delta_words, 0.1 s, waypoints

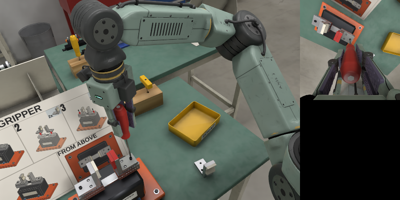R -98 399 361, 1 100 0, 50 0 87, 26. Base. Camera 697, -5 67 74, 100 8 0

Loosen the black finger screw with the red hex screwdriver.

R up 1 away 2 cw 27 close 9 B499500500
